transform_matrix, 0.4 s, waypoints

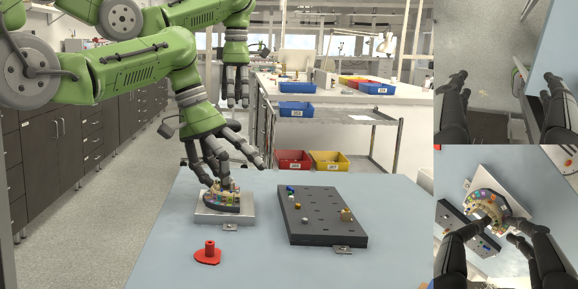R 386 -5 48, 34 -15 -93, -54 78 -33, 22, tips 18 -32 146, 18 7 145, -18 8 146, -18 -99 132. L 453 333 157, 0 0 -100, 0 -100 0, 126, tips 18 74 147, 18 -74 147, -18 -74 147, -18 74 147. Base. Camera 307 -755 298, 9 97 -24, 100 -9 2
right matrix: -0.772 -0.536 0.341 0.386 -0.608 0.779 -0.152 -0.005 -0.185 -0.325 -0.927 0.048; gripper: 0.022; thumb: 0.018 -0.032 0.146; index: 0.018 0.007 0.145; middle: -0.018 0.008 0.146; ring: -0.018 -0.099 0.132
left matrix: 1.000 -0.001 -0.001 0.453 -0.001 -1.000 0.000 0.333 -0.001 0.000 -1.000 0.157; gripper: 0.126; thumb: 0.018 0.074 0.147; index: 0.018 -0.074 0.147; middle: -0.018 -0.074 0.147; ring: -0.018 0.074 0.147
base: 0.000 0.000 0.000

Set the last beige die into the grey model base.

right matrix: -0.772 -0.536 0.342 0.387 -0.608 0.779 -0.152 -0.006 -0.185 -0.325 -0.927 0.058; gripper: 0.016; thumb: 0.018 -0.029 0.146; index: 0.018 0.004 0.144
left matrix: 1.000 -0.001 -0.001 0.453 -0.001 -1.000 0.001 0.333 -0.001 -0.001 -1.000 0.157
